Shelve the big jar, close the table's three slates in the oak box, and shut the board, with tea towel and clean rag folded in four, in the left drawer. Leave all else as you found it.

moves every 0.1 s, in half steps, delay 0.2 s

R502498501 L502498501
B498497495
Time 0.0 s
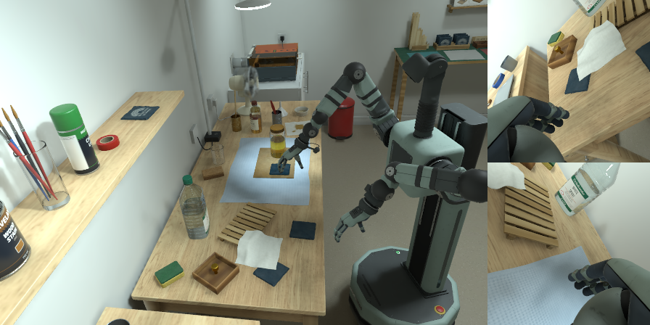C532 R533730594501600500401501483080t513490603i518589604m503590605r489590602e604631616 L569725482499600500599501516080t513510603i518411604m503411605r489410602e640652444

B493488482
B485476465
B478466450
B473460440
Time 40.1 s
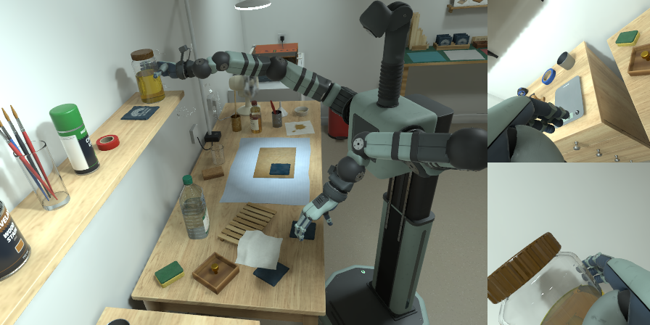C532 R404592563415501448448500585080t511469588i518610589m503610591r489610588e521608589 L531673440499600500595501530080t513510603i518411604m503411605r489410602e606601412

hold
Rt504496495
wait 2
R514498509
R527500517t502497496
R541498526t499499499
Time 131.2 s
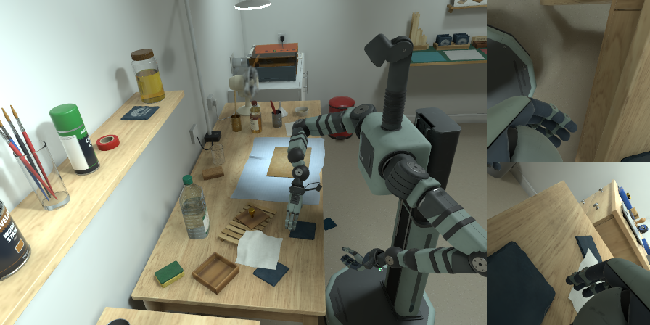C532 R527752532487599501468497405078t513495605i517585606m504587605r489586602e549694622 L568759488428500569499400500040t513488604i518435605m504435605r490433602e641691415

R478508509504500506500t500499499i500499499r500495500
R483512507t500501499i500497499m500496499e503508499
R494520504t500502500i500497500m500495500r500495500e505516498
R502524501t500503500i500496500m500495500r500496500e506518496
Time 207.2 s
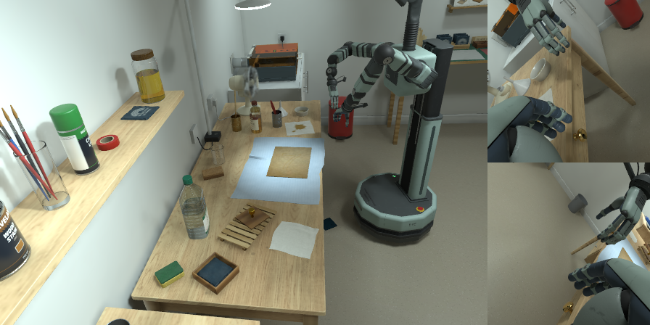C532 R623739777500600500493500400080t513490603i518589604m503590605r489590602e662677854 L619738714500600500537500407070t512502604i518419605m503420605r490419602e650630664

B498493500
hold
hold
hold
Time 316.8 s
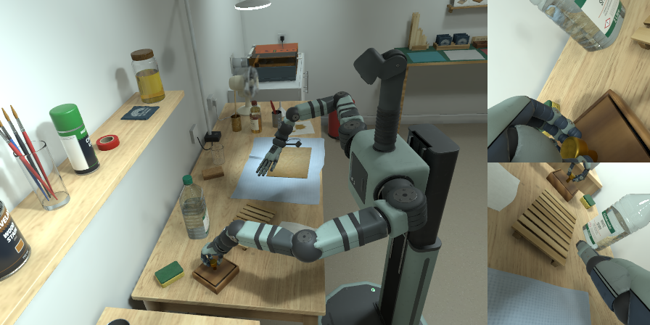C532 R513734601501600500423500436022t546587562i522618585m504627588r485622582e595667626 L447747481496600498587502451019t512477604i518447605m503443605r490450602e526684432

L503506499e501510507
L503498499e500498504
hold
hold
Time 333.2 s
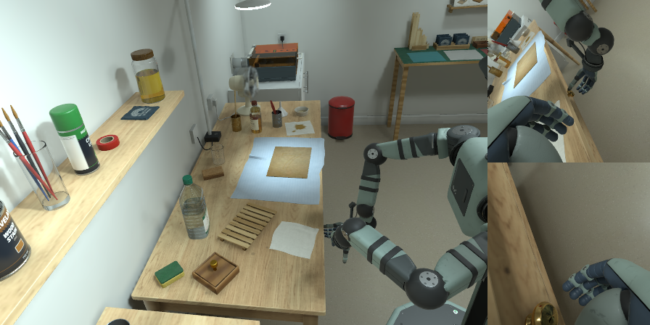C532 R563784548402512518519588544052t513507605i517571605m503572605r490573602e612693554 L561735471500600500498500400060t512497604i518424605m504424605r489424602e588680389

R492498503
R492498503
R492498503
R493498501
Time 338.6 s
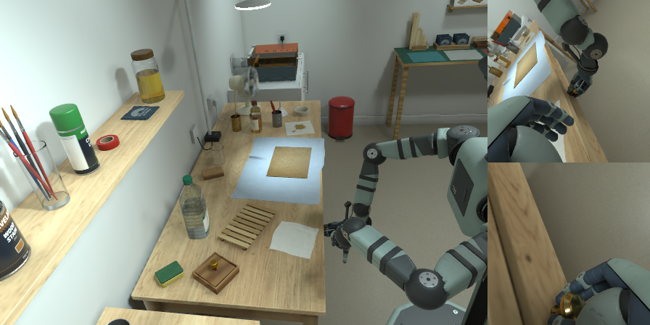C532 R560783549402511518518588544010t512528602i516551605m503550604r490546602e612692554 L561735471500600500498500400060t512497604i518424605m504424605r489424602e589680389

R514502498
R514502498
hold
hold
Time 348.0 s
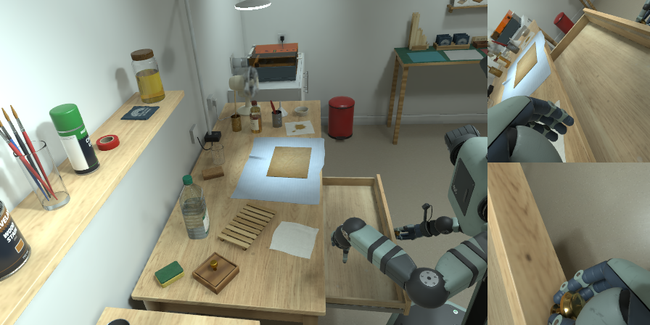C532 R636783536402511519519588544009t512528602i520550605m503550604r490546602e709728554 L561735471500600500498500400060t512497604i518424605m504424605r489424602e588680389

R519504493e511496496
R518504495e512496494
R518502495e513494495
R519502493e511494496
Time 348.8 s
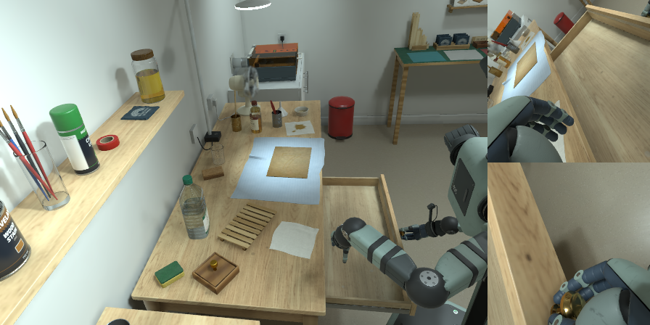C532 R640782535402511519519588544009t512528602i520550605m502550604r490546602e714727552 L561735471500600500498500400060t512497604i518424605m504424605r489424602e588680389

R518504495e511494496
R518504495e511494496
R519504493e511494496
R519504493t503528487m502489495e511494496
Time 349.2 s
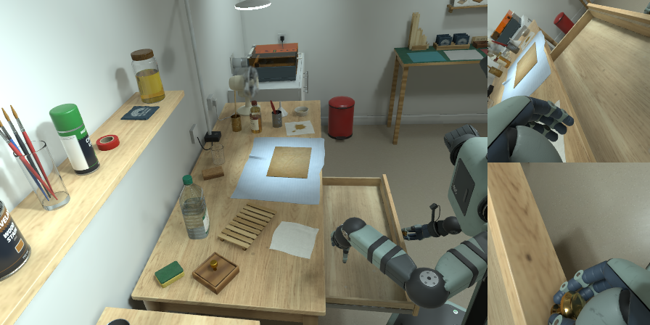C532 R643782535402511519519588544009t512528602i520550605m502550604r490546602e716725552 L561735471500600500498500400060t512497604i518424605m504424605r489424602e588680389

R519502493e513494495
R518502495e514494494
R518502495e514492494
Re509494495
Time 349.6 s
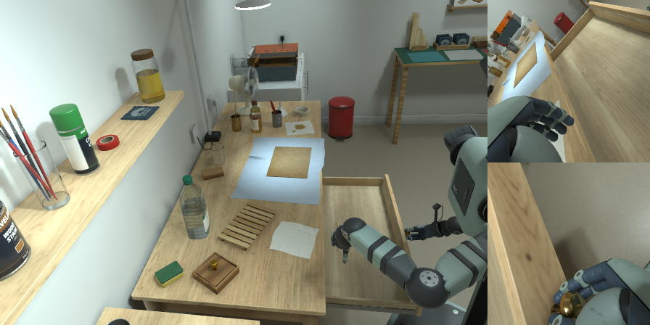C532 R645782535402511519519588544009t512528602i520550605m504550604r490546602e718724551 L561735471501600500498500400060t512497604i518424605m504424605r489424602e588680389

hold
hold
R502500501500500500500
hold
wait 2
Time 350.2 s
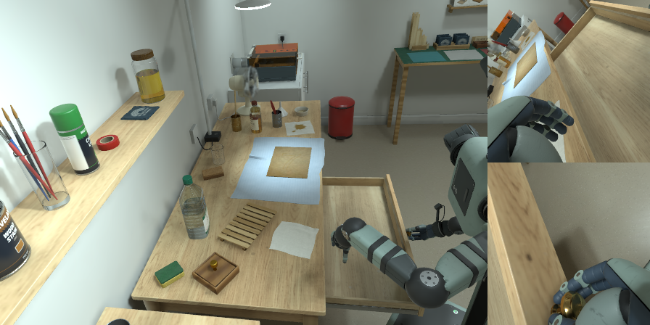C532 R647782535402511519519588545010t512528602i519550605m504551605r490546602e719723550 L561735471500600500498500400060t512497604i518424605m504424605r489424602e588680389

Rt504524490i497483493m500491496r500499500
Rt501511497i498493498m500496499
Rt500499500i500499500m500499500r500501500
R501500498i501500500m500501500
Rt500499500i500500499r500502500
Rt500499500m500501499
Rt500498500i499501499m500502499r500503500
Rt500492501i500507500m500507500r500507500
Rt500485502i500513500m500513500r500514500
Rt501479502i499518500m499515500r500517500
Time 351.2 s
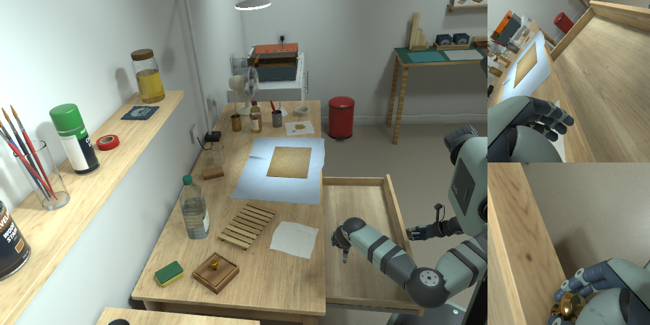C532 R646782534402511519519588544016t512526601i520554604m504555604r490550602e719724550 L561735471500600500498500400060t512497604i518424605m504424605r489424602e588680389

Rt501475502i498515501m499513501
Rt501475500m499509500r500512500
Rt501479499m500505501r500508500
Rt501486498m500502500
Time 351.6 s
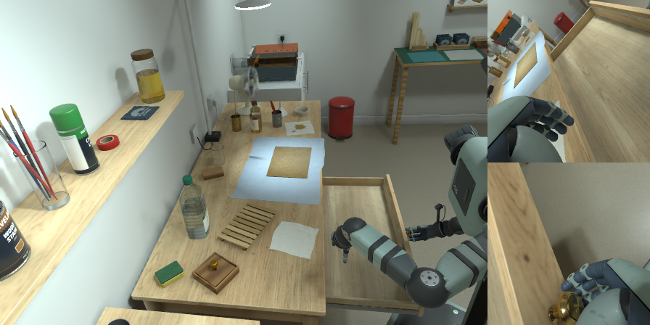C532 R647783534402512518519588544055t513504604i518572605m503571605r490567602e719723550 L561735471500600500498500400060t512497604i518424605m504424605r489424602e588680389

Rt501497500
Rt499508502
Rt499513502
Rt499512501
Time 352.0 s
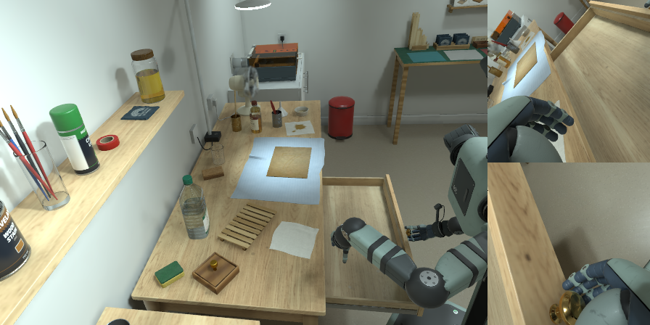C532 R646782534402511518519588544067t513493603i518573606m504573605r490573603e719724550 L561735471500600500498500400060t512497604i518424605m504424605r489424602e588680389

R502500501t499512500
Rt500510500
Rt500511500
Rt499512500
Rt499513500
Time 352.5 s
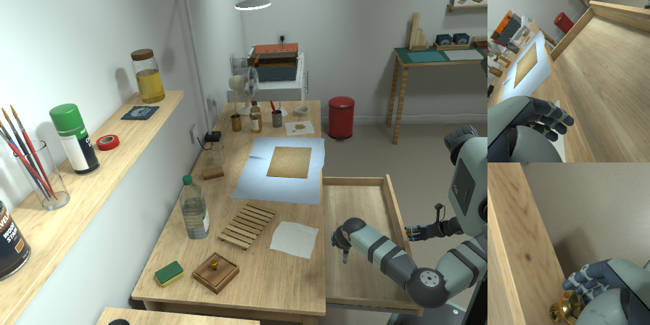C532 R646782534402511518518588544059t513501604i518573606m504573605r490573603e719723550 L561735471500600500498500400060t512497604i518424605m504424605r489424602e588680389

R504504502t499513500
R509506500499500497500t499514500e510496494
R526506497t499515500e525486485
R544504492t499509500m500499500e535478483 L504498500500502500500m500501500
R541490489504490502500t500498500i500499500e527474500 L508498497500504500500
R529476485506478505500i500498500m500498500r500499500e516472523 L507498495500506500500t500499500i500501500r500501500
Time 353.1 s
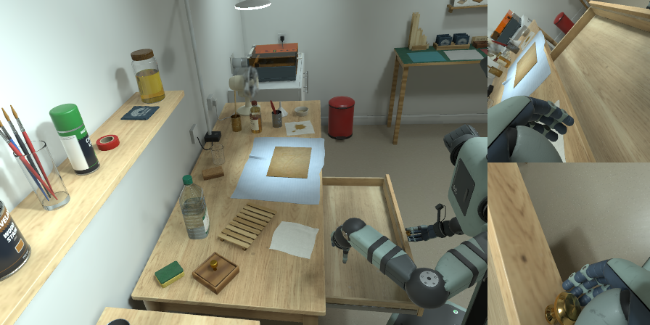C532 R650783534402512518519588544047t512513604i518573606m504573605r490573603e724721548 L560735471501600500498500400060t512497604i518424605m504424605r489424602e588680389

R516468485506470505500t500496500e505472540 L506498496500506500500
R507464486508466506500t500499500i499500500e499472548 L505500498500504500500t500498500i500502500m500501500
R502462486509464509500i500498500m500499500r500498500e494472550 L505500498500504500500r500501500
R502462486509464509500e492470549 L508498497500506500500
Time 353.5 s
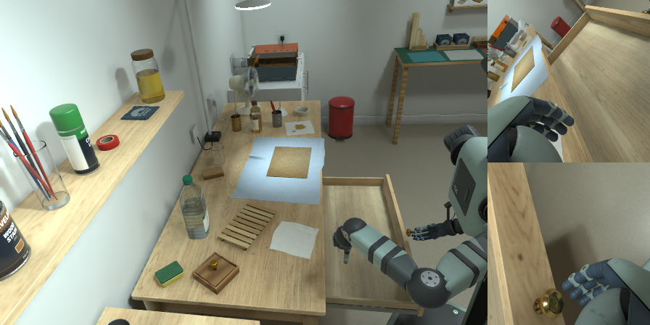C532 R655778530400509502509586550049t512509604i518571606m504571605r490572603e726715555 L562735470501600500494500400059t512497604i518425605m504425605r489424602e588680389

R500458487511466510500 L509498495501506503500t500499500m500501500r500502500
R496454489512468512500 L507498495501506503500t500498500i500501500r500501500
R494452488513468515500 L506500496500506500500t500499500m500501500r500501500
R492454489515468516500 L506500496t500499500i500502500r500501500
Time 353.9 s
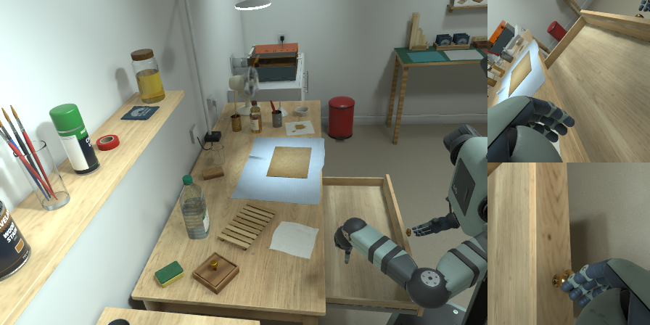C532 R655768526403503476489582556048t512509604i518570606m504570605r490571603e723709566 L563735469500600500490500401057t513495604i518426605m504426605r489426602e589680388

R488456492516470517500 L508498497500504500500t500497500i500502500r500502500
R483460494516472517500 L509498495500506500500t500498500m500501500r500501500
R476466495518474518500 L507498495500506500500t500497500i500502500r500502500
R470470499519474520500 L506500496500506500500t500499500r500501500
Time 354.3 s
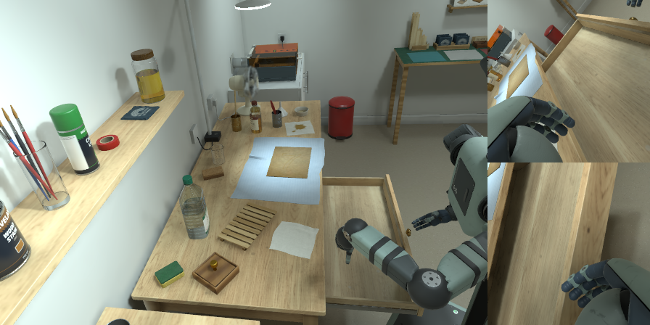C532 R652758523411496454466573560048t512509604i518570606m504570605r490570603e718704574 L564735469500600500486500401054t513494604i518428605m504426605r490427602e589679388

R466472501519474520500 L506500496500506500500i500501500m500502500
R464474501521476521500e474486527 L506500496500506500500t500499500m500501500r500501500
R460482501522478519500e474490521 L507498495500506500500m500502500
R457494502523478518500e468496520 L507498495500504500500i500501500
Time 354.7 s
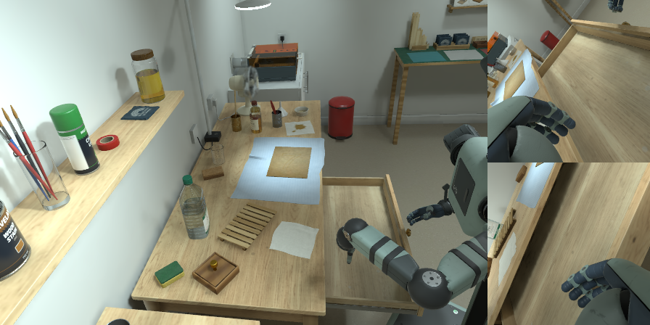C532 R645752523423493437445558560048t512509604i518570606m504570605r490570603e712701581 L565735468500600500482500402051t513492604i518429605m504428605r490428602e589679388

R452502503524476518500e465500518 L508500497500504500500m500502500r500501500
R450504503524476518500e468502516 L506504501500506500500t500499500
R449504504523478518500 L505504504502506501500r500501500
R450506503523478518500 L506502505502506501500m500501500
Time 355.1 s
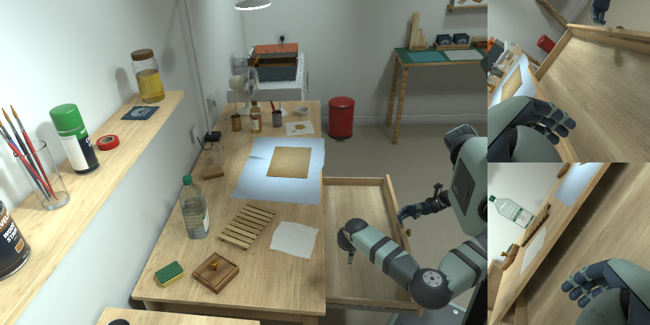C532 R636751523436495423428538557048t512509604i518570606m504570605r490570603e705701585 L566735467500600500478500402049t513491604i518430605m504429606r490429602e589679388

R450504503525478517500 L508502506500506500500r500501500
R450504503525478517500 L506504505500506500500i500501500
R447504504525478517500 L506504505500504500500r500501500
R447502504525478517500 L506504505500504500500t500499500m500501500
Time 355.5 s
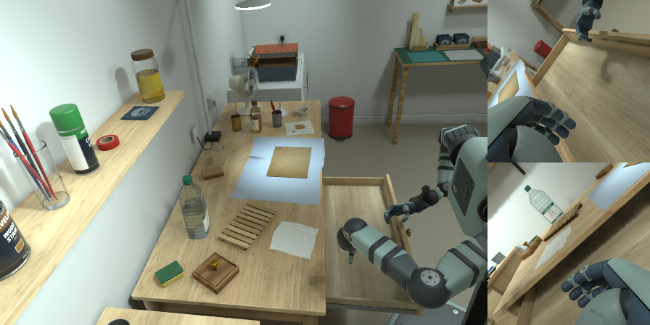C532 R625752523450503413415518549048t512509604i518570606m504570605r490570603e698701587 L567736469500600500473500404048t513491604i518430605m504430606r490430602e588679389

R450500503525480517500 L506504505500506500500
R449500500525480517500 L505506504500506500500r500501500
R449500500527478517500 L505504504500506500500
R448500502528478516500e471506501 L506504505500506500500i500501500
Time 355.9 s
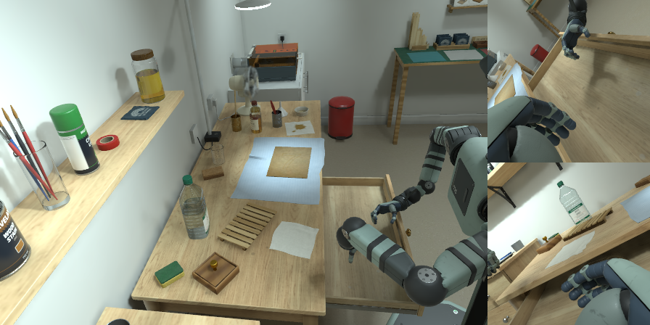C532 R614754524464514408407499536048t512509604i518570606m504570605r490570603e691702589 L568737470500600500470500405046t513490604i518431605m504431606r490430602e588679391

R447500499526478515500 L506504505
R448498493525478517500 L507504503500504500500t500499500m500501500
R449496487525478517500 L507504503500506500500
R448496479524476514500 L506504505502506501500r500501500
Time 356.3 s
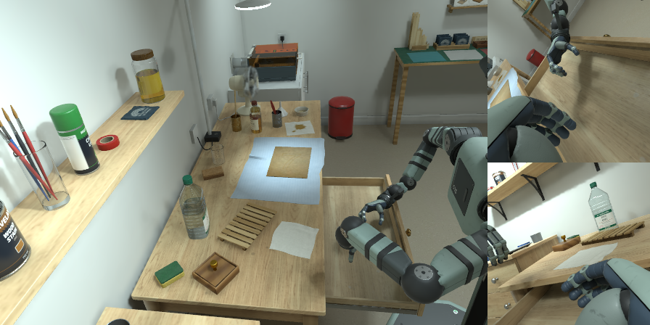C532 R602754524477529407403481518048t512509604i518570606m504570605r490570603e683703590 L569739472500600500466500406046t513490604i518432605m504431606r490431602e587680392

R448496475525476512500 L506504505502506501500
R450496474525476512500 L506504505500506500500
R450494474524476514500 L504504506
R452492475524476514500 L503504508
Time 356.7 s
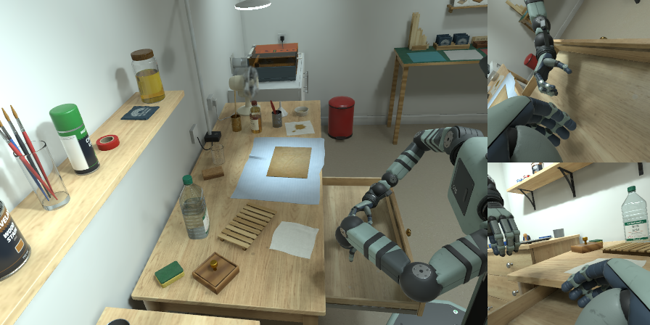C532 R591754520490545411405470496048t512509604i518570606m504570605r490570603e672706589 L570740473500600500462500408045t513489604i518432605m504432606r490432602e586680394

R454492476527476513500 L504504511
R454492476528476511500e436500485 L505506513
R455490474528478511500 L503506512
R457490475527478513500 L504504511
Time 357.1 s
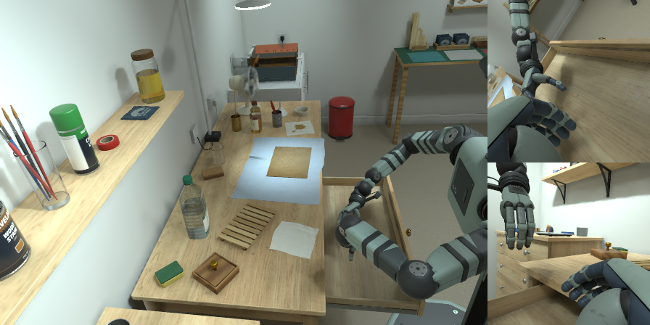C532 R580754515500560420411464472048t512509604i518570606m504570605r490570603e658706586 L570741475500600500461500408045t513489604i518432605m504432606r490432602e586681396

R458490476528478511500 L504504511
R460488476528478511500 L504504511
R460488476528478511500 L503504512
R462488477531478510500 L503504512
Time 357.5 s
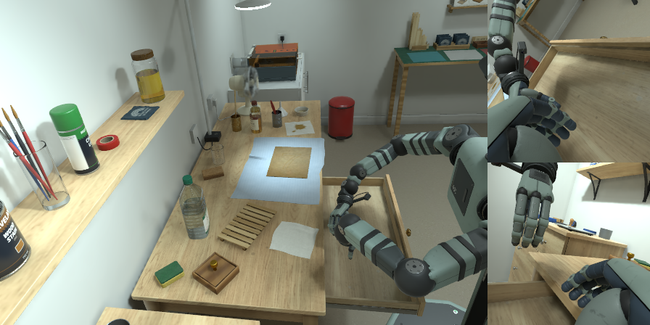C532 R571753510507576435421465450048t512509604i518570606m504570605r490570603e644702582 L571742478500600500461500408045t513489604i518432605m504432606r490432602e585681399

R462488477531480510500 L503506512
R463486476528480511500m500499500 L504506511
R465486476528480511500 L504504511
R467486477530480512500t500501500r500499500 L503504512e499512515
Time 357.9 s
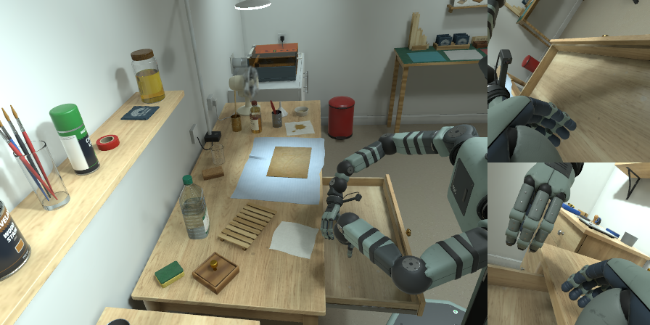C532 R562751506510588454433472431048t512509604i518570606m504570605r490570603e629695576 L571744481500600500461500408045t513489604i518432605m504432606r490432602e584682401

R469486476530480512500t501504500i500498500 L503504512
R469486476530480512500t500501500i499500500 L504504511
R469486476532480513500t500502500i500499500m500499500r500499500 L503504512
R471486477531482510500t500500501i500499500e454466438 L505504513
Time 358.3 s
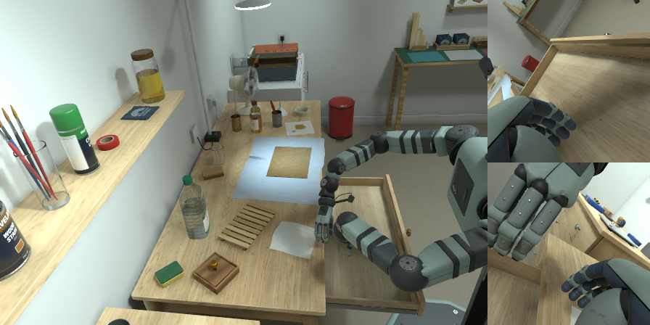C532 R554749502507597476447483417046t512511604i518569606m504570605r490570603e617687566 L571745484500600500461500408045t513489604i518432605m504432606r490432602e584684404

R476488480524486509500t500500501m500498500r500499500 L504504511
R483490485519488507500t500499500 L503502508
R493494492511492505500t500500499
R499496497
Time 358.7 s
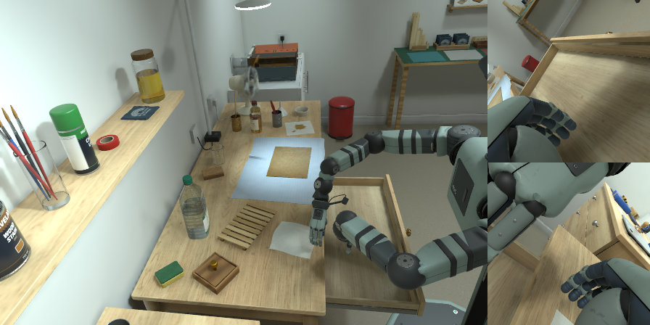C532 R548747498501600497459498409044t512511605i518568606m504568605r490569603e610680556 L571746486500600500461500408045t513489604i518432605m504432606r490432602e584684406

hold
hold
hold
hold
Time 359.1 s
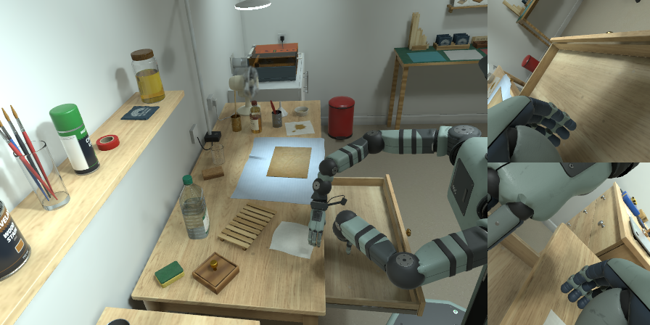C532 R547746498500600500461500408044t512511604i518568606m504568605r490569603e609679555 L572746487500600500461500408045t513489604i518432605m504432606r490432602e584684406

hold
L502500501
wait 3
B502499500
B508497499
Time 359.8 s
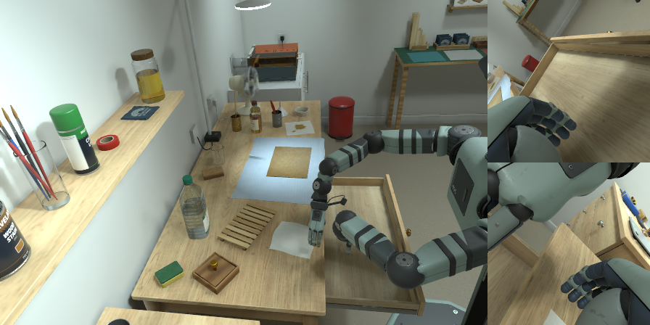C532 R547746498500600500461500408044t512511604i518568606m504568605r490569603e609679555 L571746487500600500461500408045t513489604i518432605m504432606r490432602e584684406

B519492498
B529488497
B537484497
B543482496
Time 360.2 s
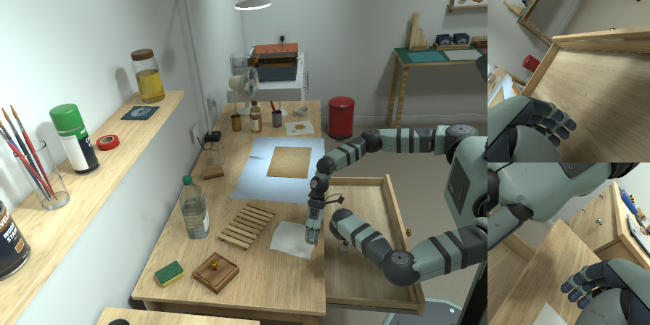C532 R541746502500600500461500408044t512511604i518568606m504568605r490569603e603679559 L566746491500600501461500408045t513489604i518432605m504432606r490432602e577684411

R504498502500500500500 B545481496
R504496500 B543482496
B538484497
B531487497
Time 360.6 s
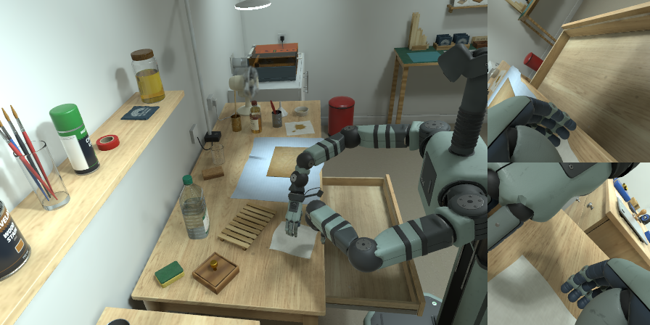C532 R523747516500600500460500409044t512511604i518568606m504568605r490569603e587679572 L548747505500600500460500409045t513489604i518432605m504432606r490432602e559684424

B522491498
B511496499
hold
hold
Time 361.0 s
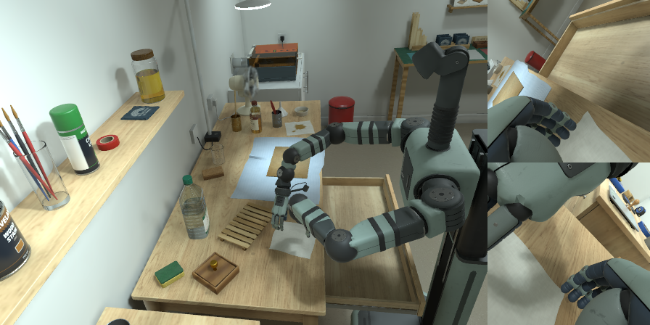C532 R514747524500600500459500409044t512511604i518568606m504568605r490569603e579679579 L539747513500600500459500409045t513489604i518432605m504432606r490432602e550684431

R505504498 L504504497 B500500500
R501516503t500499501m500501500 L499514502t500501500r500499500
R498526504 L496524503
R499528502i500501500r500501500 L497528501i500499500m500499499
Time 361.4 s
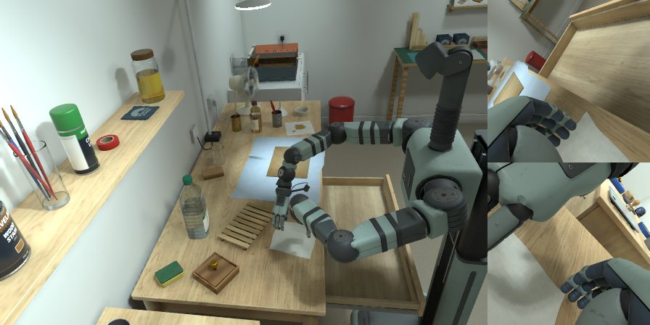C532 R515747523500600500459500409044t512511604i518568606m504568605r490569603e579680579 L540747512500600500459500409045t513489604i518432605m504432606r490432602e550685431

R504528500m500501500 L503526499r500499500
R506528501t500499500m500501500 L505526498t500501500m500498500r500499500
R505528503i500501500 L503528499
R504528502m500501500 L500528500i500499500r500499500
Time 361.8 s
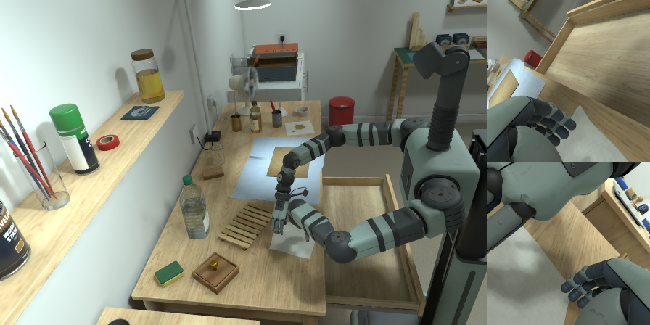C532 R515754524500600500459500409046t512510605i518569606m504569605r490570603e579683578 L539754512500600500459500409046t513490604i518431605m504431605r490431602e550687432

R502522501 L500522500
R504516502 L500516500
R504508500
hold
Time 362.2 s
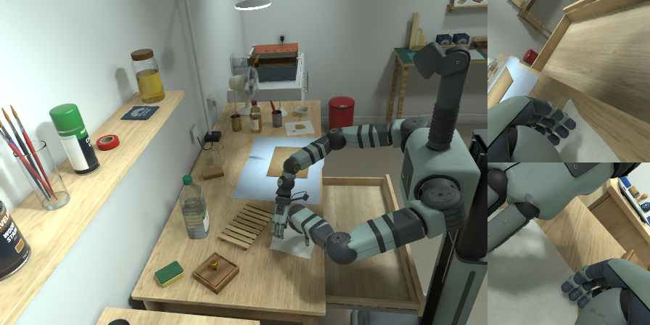C532 R515759524500600500459500409047t512509605i518569606m504570605r490570603e579685577 L539759512500600500459500409048t513491604i518430605m504430605r490430602e551689433

L503498499
hold
R502498501
R502500501 L503502499
R503504499 L503504499
R503506499 L503504499
